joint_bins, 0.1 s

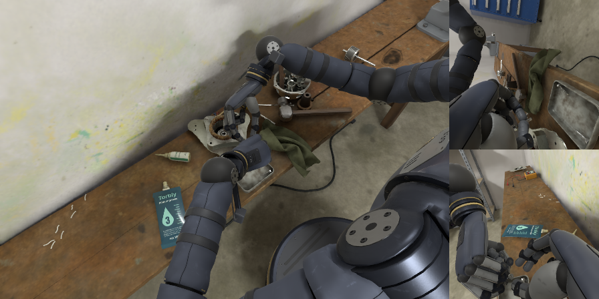R joints 40 8 -40 79 84 -82 -3, 446 87 140, -66 34 -67, 45 89 0, 18, tips 15 30 124, 24 64 126, 6 64 125, -10 40 66, -22 39 60. L joints 29 58 -54 124 78 -41 -80, 416 105 97, 57 -27 -78, 39 92 -2, 0, tips 18 -40 106, 19 -54 108, 7 -45 65, -10 -42 57, -22 -41 52. Torso joints 628. Base. Camera 137 405 783, 41 -33 -85, -66 -75 -3

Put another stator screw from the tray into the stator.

127 128 127 129 127 129 128 49 128 128 128 128 128 128 128 128 128 128 128 128 128 128 128 128 129 128 128 130 128 124 1 128 128 128 128 128 128 128 128 128 128 128 128 128 128 128 128 128 128 128
